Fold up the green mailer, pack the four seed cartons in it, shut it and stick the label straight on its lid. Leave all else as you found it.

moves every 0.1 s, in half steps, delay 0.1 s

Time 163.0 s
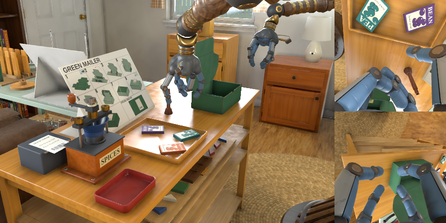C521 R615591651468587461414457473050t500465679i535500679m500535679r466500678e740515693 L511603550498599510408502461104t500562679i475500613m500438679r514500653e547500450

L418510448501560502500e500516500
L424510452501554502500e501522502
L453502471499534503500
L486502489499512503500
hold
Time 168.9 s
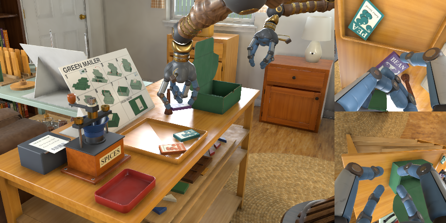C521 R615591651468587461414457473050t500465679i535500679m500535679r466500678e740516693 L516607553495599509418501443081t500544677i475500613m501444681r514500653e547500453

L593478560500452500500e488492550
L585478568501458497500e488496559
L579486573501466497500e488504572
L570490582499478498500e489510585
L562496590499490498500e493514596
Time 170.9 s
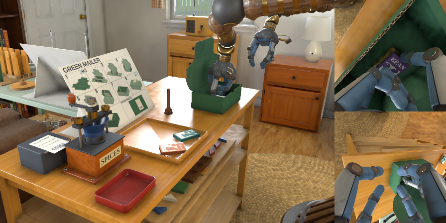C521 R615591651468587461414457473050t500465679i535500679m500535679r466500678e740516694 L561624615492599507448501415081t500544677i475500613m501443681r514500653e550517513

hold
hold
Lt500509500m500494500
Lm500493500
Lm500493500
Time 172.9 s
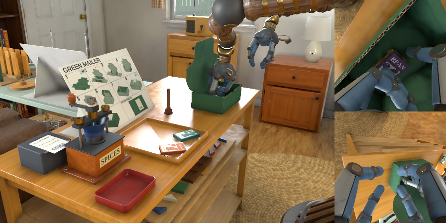C521 R615591651468587461414457473050t500465679i535500679m500535679r466500678e740516694 L561624614492599507448501415104t500562678i475500613m500438679r514500653e550517513

L503462496
L507436492e491460495
L508416483e489448490
L495412465e485446467
L482428444e482454444
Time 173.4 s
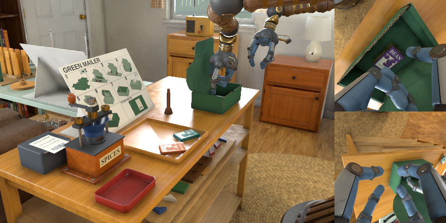C521 R615591651468587461414456473050t500465679i535500679m500535679r466500678e740516694 L561606611491599507448501415104t500562678i475500613m500438679r514500653e547506508

L465458421e483470426
L453486405e486488414
L446500400e489492408
L446500400e494488408
L446500400e499488403
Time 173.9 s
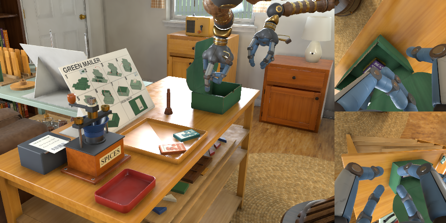C521 R615591651468587461414457473050t500465679i535500679m500535679r466500678e740516694 L549601587492599507448502415104t500562678i475500613m500438679r514500653e543500483

L446500400e504494405
L448504399498506501500e508494410
L451508397498514501500e512488408
L453508396500522500500e517488406
L453508396499528498500e522492406
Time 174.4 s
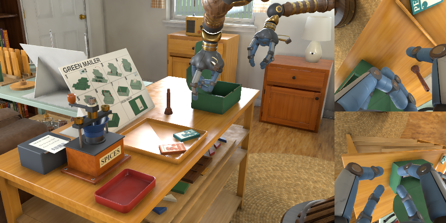C521 R615591651468587461414457473050t500465679i535500679m500535679r466500678e740516694 L535602560492599508440502420104t500562678i475500613m500438679r514500653e546498455

L453510396500532500500e525490413
L457516394500536500500e528494418
L458514396500538500500e528496425
L461514403498534501500e528498434
L478508440498520501500e518498463
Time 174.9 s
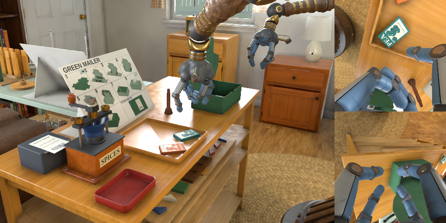C521 R615591651468587461414457473050t500465679i535500679m500535679r466500678e740516694 L523605532495599510417502444104t500562678i475500613m500438679r514500653e554496433

L492502479e504500489
L500500500500502500500e497502504
Le496500506
hold
hold
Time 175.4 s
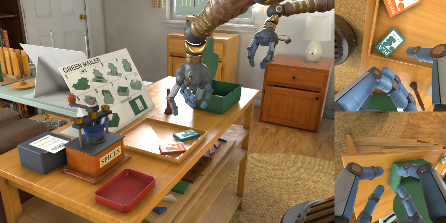C521 R615591651468587461414457473050t500465679i535500679m500535679r466500678e740516694 L522605529496599510415502447105t500562678i475500613m500438679r514500653e555495431

hold
L492522479494498507500
L483544459491498513500
L480554454492498515500
L483552459492498515500e500514500
L490550474
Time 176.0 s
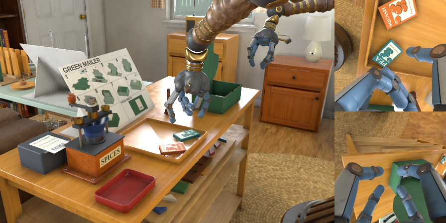C521 R615591651468587461414457473050t500465679i535500679m500535679r466500678e740516694 L518614521487599504416492446105t500562678i475500613m500438679r514500653e555498430

L497544488498500505500
L501534497
L502522499
L495510494
L488504488m500500499
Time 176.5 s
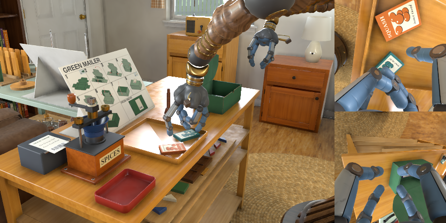C521 R615591651468587461414457473050t500465679i535500679m500535679r466500678e740516694 L516623519484599502417488446105t500562678i475500613m500438679r514500653e555503430

L482502486m501501499
L481502487
L481502489m502501499
L484500490m501501500
L492500493m501501501
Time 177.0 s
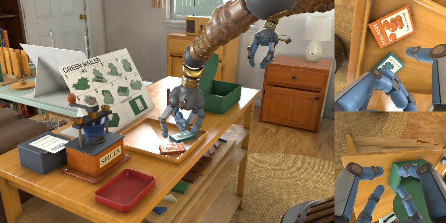C521 R615591651468587461414457473050t500465679i535500679m500535679r466500678e740516694 L511623516484599502417488446104t500562678i475500613m501438678r514500653e556503429

L498498496m500501501
L502480499m499500501e497482504
L504460503500500500500m498499501e498468501
Re494498501 L509446520504500494500m499499500e495468504
L516444534506502488500
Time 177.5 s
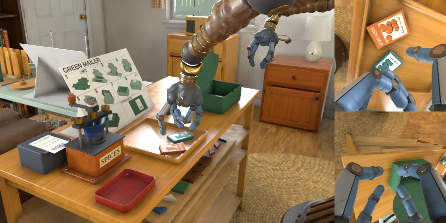C521 R615591651468587461414457473050t500465679i535500679m500535679r466500678e740515694 L511617516485599503417489446104t500562678i475500613m500438679r514500653e556498429

L519444549508502485500
L519448551510502484500
L513470532
L505490511503500496500
hold
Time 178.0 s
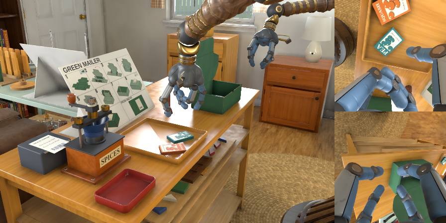C521 R615591651468587461414457473050t500465679i535500679m500535679r466500678e740516694 L515605527495599509415501447105t500562678i475500613m500438679r514500653e555495431

L501502497
hold
hold
L502502499
hold
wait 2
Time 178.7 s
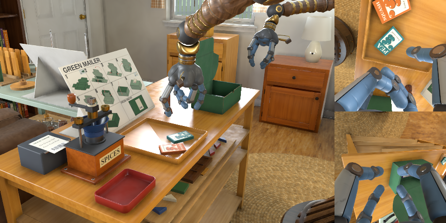C521 R615591651468587461414457473050t500465679i535500679m500535679r466500678e740516694 L515605527495599509416501446105t500562678i475500613m500438679r514500653e555495431

L497528479500502500500
L492554460500504500500e509526482
L491564453e508530485
L492560460500504500500
L496558473
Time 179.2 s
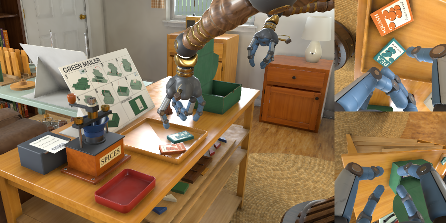C521 R615591651468587461414457473050t500465679i535500679m500535679r466500678e740516694 L513618518496599510414502449105t500562678i475500613m500438679r514500653e557502427

L499552489
L501542497
L502528499
hold
hold
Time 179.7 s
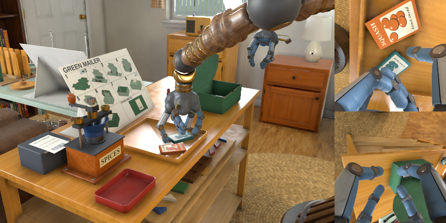C521 R615591651468587461414457473050t500465679i535500679m500535679r466500678e740516694 L513627517496599510414502449104t500562678i475500613m500438679r514500653e557508428

Lt500501501
L502502499
Lt500500501
L502504499t500499500
hold
Lt500498499
L502504499t500498498
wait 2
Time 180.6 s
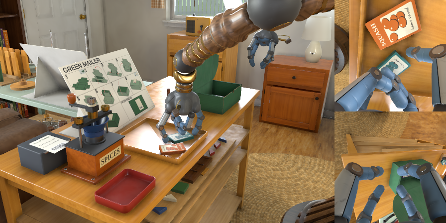C521 R615591651468587461414457473050t500465679i535500679m500535679r466500678e740516694 L513627517496599509414501449102t500560678i475500613m500438679r514500653e557508428

L502500499t500501501
L502498499t500503501m501499500
Lt500503502
hold
hold
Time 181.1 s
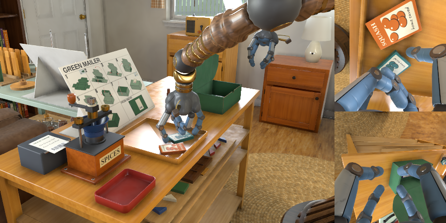C521 R615591651468587461414457473050t500465679i535500679m500535679r466500678e740516694 L513627517496599509414501449105t500562679i475500613m501437679r514500653e557508428

L502500499m499500500
Lt500499500
hold
Lt500499500
Lt500501500
Lt500501500
Lt500491500m500506500
Lt500491500m500504501
Lt500491500m500504501
Lt500491500m500505501
Lt500492499m500506500
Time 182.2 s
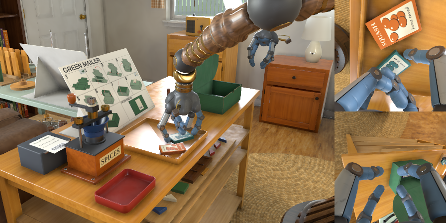C521 R615591651468587461414457473050t500465679i535500679m500535679r466500678e740516694 L513627517496599510414501449092t500553679i475500613m500441680r514500653e557508428

Lt500493499m500506500
Lt500494499m500506500
Lt500493498
Lt500493498m500506499
Lt500493497
hold
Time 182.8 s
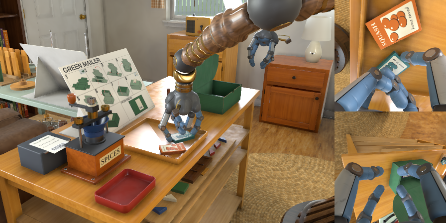C521 R615591651468587461414457473050t500465679i535500679m500535679r466500678e740516694 L513626517496599510414502449082t500546678i475500613m500445681r514500653e557508428

hold
L502484499t500496498e497484504
L504464503
L511444519500494500500
L523436540500488500500
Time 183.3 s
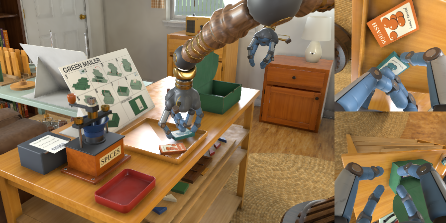C521 R615591651468587461414457473050t500465679i535500679m500535679r466500678e740516694 L513621518496599510414501449082t500545677i475500613m500444681r514500653e557503427

L534446568500480500500e480470536
L546464589500474500500e470482558
L551474598500474500500e467492571
L551476598500474500500
L551472598500472500500
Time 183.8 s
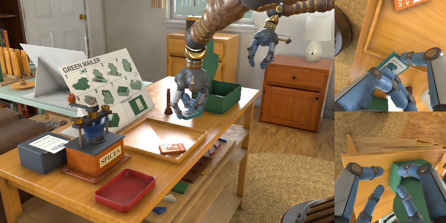C521 R615591651468587461414457473050t500465679i535500679m500535679r466500678e740516694 L524609539493599509427501432082t500545677i475500613m500444681r514500653e550499441

L552474597500472500500e473500584
L550476596500476500500e476502589
L551480598502478499500e479502592
L553486599502484499500e483506594
L552490597502490499500e487508599
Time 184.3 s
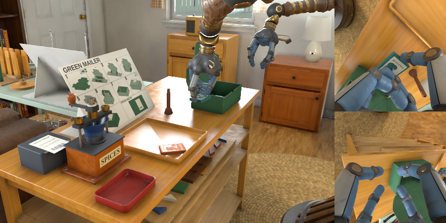C521 R615591651468587461414457473050t500465679i535500679m500535679r466500678e740516694 L537603566492599507445501416082t500545677i475500613m500444681r514500653e544499465

L552494597502494499500
L552496597
L554500596e501514601
L554500596e507510603
L552502597e513516607
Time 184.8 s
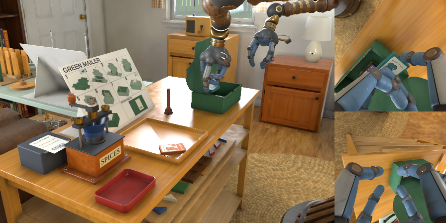C521 R615591651468587461414457473050t500465679i535500679m500535679r466500678e740515694 L551601593492599507448501414082t500545677i475500613m500444681r514500653e544502492

L550510591e517520602
L535534570e518530580
L519558544e517542554
L506576522e514548535
L500574509
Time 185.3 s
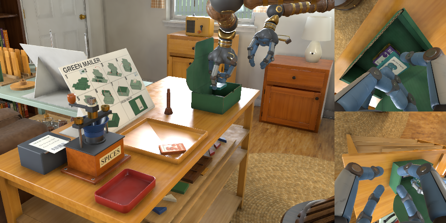C521 R615591651468587461414457473050t500465679i535500679m500535679r466500678e740515694 L561611613492599506448501414082t500545677i475500613m500444681r514500653e548510511

L498552501
L501526497
L501514497
L501512497
L501508497500500500500
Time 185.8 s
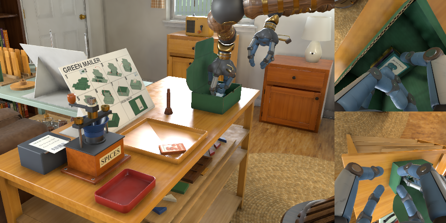C521 R615591651468587461414457473050t500465679i535500679m500535679r466500678e740516694 L561621614492599507448502415082t500545677i475500613m500444681r514500653e549516512

L501504497
hold
hold
Lt500509500m500494500
Lm500493500
Lt500508500
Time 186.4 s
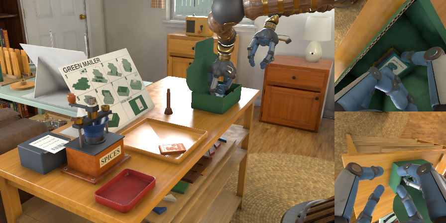C521 R615591651468587461414457473050t500465679i535500679m500535679r466500678e740516694 L561622614492599507448502415091t500551677i475500613m500441680r514500653e549516512

Lt500511500m500495499
Lt500509501m500499499
hold
Lt500502501
hold
hold
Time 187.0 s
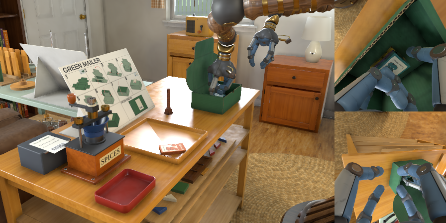C521 R615591651468587461414457473050t500465679i535500679m500535679r466500678e740516694 L561622614492599507448502415105t500562678i475500613m500438679r514500653e549516512

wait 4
L500484496
L502464495
L504436489e492462493
L504418480e489446485
L490422456
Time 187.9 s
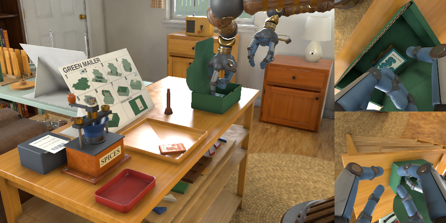C521 R615591651468587461414457473050t500465679i535500679m500535679r466500678e740515694 L561609612492599507448502415105t500562678i475500613m500438679r514500653e547508509

L474442431
L457470410e483472417
L449492400
L446500400
L447500401e497490409
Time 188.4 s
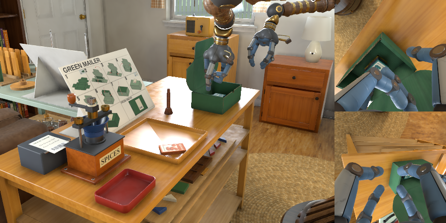C521 R615591651468587461414457473050t500465679i535500679m500535679r466500678e740516694 L550601589492599507448502415105t500562678i475500613m500438679r514500653e543501485

L447502401e501484409
L447500401498504501500
L449502398498512501500
L451506397500518500500e514490409
L453506396500526500500e519484409
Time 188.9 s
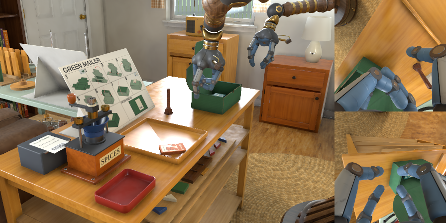C521 R615591651468587461414456473050t500465679i535500679m500535679r466500678e740516694 L536601562492599508441502419105t500562678i475500613m500438679r514500653e545498458

L455506395500534500500e522486412
L455508395500538500500
L458510396498540501500
L458510396498542501500e531492426
L458508396500542500500e531492434
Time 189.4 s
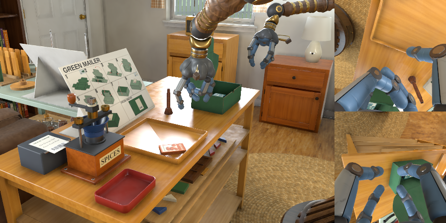C521 R615591651468587461414457473050t500465679i535500679m500535679r466500678e740516694 L524603534495599510416501445105t500562678i475500613m500438679r514500653e553495434

L458508396500542500500e534494435
L458510396500542500500e533500443
L458510396500542500500e532504447
L459506404498540501500e531504452
L476504440498524501500e515506475
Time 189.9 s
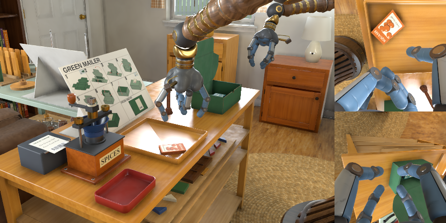C521 R615591651468587461414457473050t500465679i535500679m500535679r466500678e740516694 L512605507500599511402502481105t500562678i475500613m500438679r514500653e563495417

L492502479500508500500e505498496
Le497498504
hold
hold
hold
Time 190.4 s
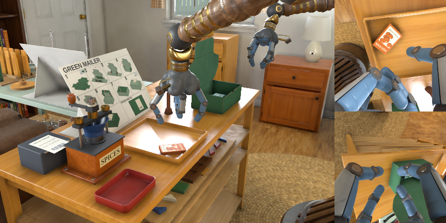C521 R615591651468587461414457473050t500465679i535500679m500535679r466500678e740515694 L511605504500599511401502485105t500562678i475500613m500438679r514500653e564495416

hold
L503500501
L504502503
hold
hold
L502500499
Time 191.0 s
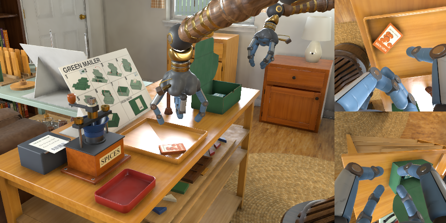C521 R615591651468587461414457473050t500465679i535500679m500535679r466500678e740515694 L511605504500599511401502485105t500562678i475500613m500438679r514500653e563495416

hold
L490506485500500504500
L470520461497498508500
L457530441498496510500
L453534438499494512500e512512483
L454534435498494514500
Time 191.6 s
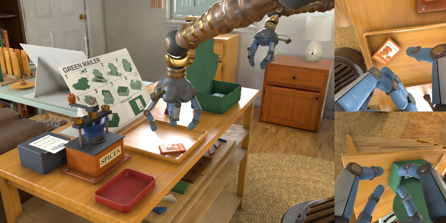C521 R615591651468587461414457473050t500465679i535500679m500535679r466500678e740516694 L503611494493599509402495482105t500562678i475500613m500438679r514500653e566497413

L453532438497494512500
L464536453498496510500
L481546474499498507500
L493542490e498522505
L501530497
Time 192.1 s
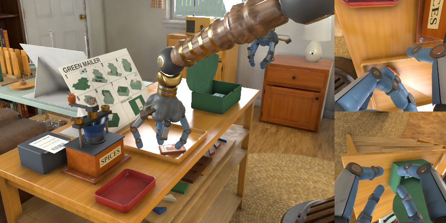C521 R615591651468587461414457473050t500465679i535500679m500535679r466500678e740516694 L494621483486599508403488479105t500562678i475500613m500438679r514500653e568504411

L500516504
L496508515
L489500523
L489500527m500500499
L490500525
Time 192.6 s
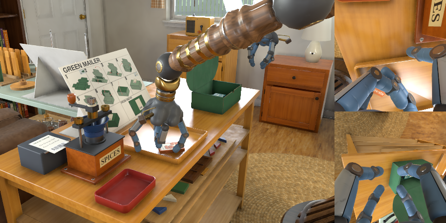C521 R615591651468587461414457473050t500465679i535500679m500535679r466500678e740516694 L492623488486599508403488479105t500562678i475500613m500438679r514500653e565506415

L491500524
L493500519
hold
L501488502m500500501
L503468501e499476498
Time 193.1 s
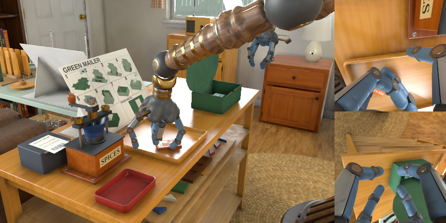C521 R615591651468587461414457473050t500465679i535500679m500535679r466500678e740516694 L490622492486599508403488479105t500562678i475500613m500438678r514500653e563506417

L512454512501500497500e496470502
L531452532501500493500e493474508
L543460548502502490500e489476514
L552464557503502488500e485482520
Re496500502 L552464559503502488500e486484522
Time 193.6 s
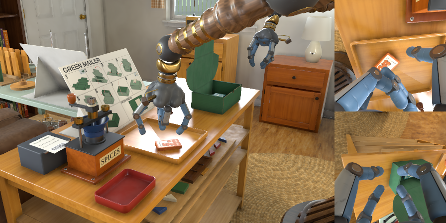C521 R615591651468587461414457473050t500465679i535500679m500535679r466500678e740515694 L498611501492599509402494480105t500562678i475500613m500438679r514500653e562499419

L552466559503502488500e484484523
L541474545501500488500e486492522
L522486523501500493500
hold
hold
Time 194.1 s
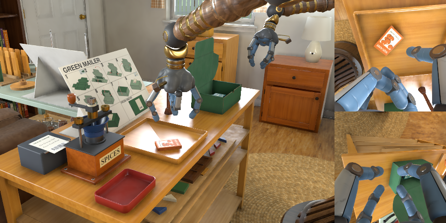C521 R615591651468587461414457473050t500465679i535500679m500535679r466500678e740515694 L507605511499599510402501480105t500562678i475500613m500438679r514500653e560496422

hold
hold
L491526482500498500500
L481552465500496500500
L479564459500494500500e505536496
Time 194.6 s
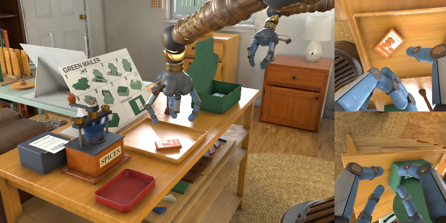C521 R615591651468587461414457473050t500465679i535500679m500535679r466500678e740515694 L505611507500599510402502479105t500562678i475500613m500438679r514500653e561500421

L479562466e501532502
L488560479501498502500
L498554492
L501538497
L502524499
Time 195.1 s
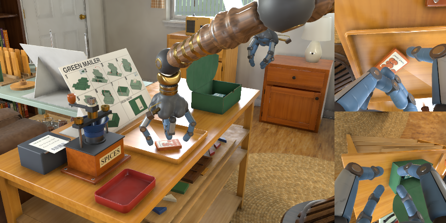C521 R615591651468587461414457473050t500465679i535500679m500535679r466500678e740516694 L502625502500599511403502477105t500562678i475500613m500438679r514500653e561509421

L502512499
hold
Lt500500501
Lt500499501
hold
L502500499t500498500
Lt500498499
Lt500498498
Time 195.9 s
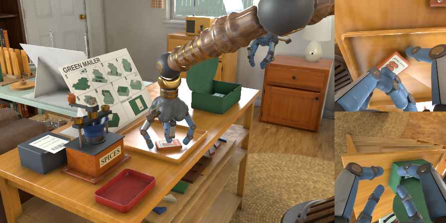C521 R615591651468587461414457473050t500465679i535500679m500535679r466500678e740516694 L502627502499599511403501477102t500560679i475500613m500438679r514500653e561510421

Lt500500498
L502498499t500502500
Lt500503501
hold
Lt500501501
Lt500492501m500505501
hold
Lt500491500m500506500
